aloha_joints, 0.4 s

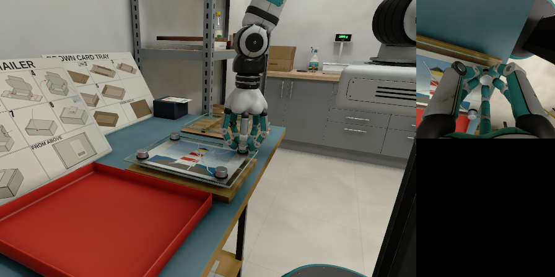R joints -35 26 133 0 21 -113, 363 216 66, 0 0 -100, -85 53 0, 30, tips 0 -23 145, 22 -7 146, 13 19 146, -14 19 146, -21 -7 146. Torso joints 763. Base. Camera 116 820 315, 48 -81 -34, -86 -51 3
[-0.617, 0.450, 2.322, -0.001, 0.370, -1.968, 0.19, 0.000, -0.023, 0.145, 0.022, -0.007, 0.146, 0.013, 0.019, 0.146, -0.014, 0.019, 0.146, -0.021, -0.007, 0.146, 0.763, 0.000, 0.000, 0.000]

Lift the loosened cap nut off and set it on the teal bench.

[-0.617, 0.449, 2.322, 0.000, 0.371, -1.120, 0.22, 0.000, -0.025, 0.146, 0.024, -0.007, 0.147, 0.015, 0.020, 0.147, -0.015, 0.021, 0.147, -0.024, -0.007, 0.147, 0.763, 0.000, 0.000, 0.000]
